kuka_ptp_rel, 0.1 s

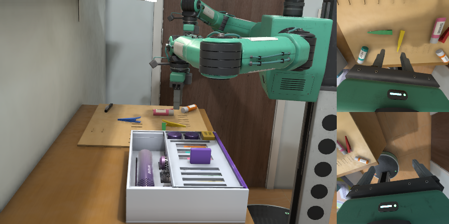R joints 98 57 -77 123 -76 104 -112, 459 -253 242, 0 0 -100, 0 -100 0, 110. L joints 91 55 -93 127 90 -86 70, 452 210 103, -1 -4 -100, -4 -100 4, 46. Torso joints 562. Base. Camera 339 1508 448, 11 -95 -28, -99 -12 5

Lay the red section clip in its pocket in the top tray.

R: PTP_REL {A1 0.11, A2 -0.05, A3 0.06, A4 -0.06, A5 0.13, A6 0.10, A7 0.02}
L: PTP_REL {A1 0.07, A2 -4.70, A3 0.01, A4 -2.16, A5 0.01, A6 -0.09, A7 1.14}
SET_torso({t1 -1.1})
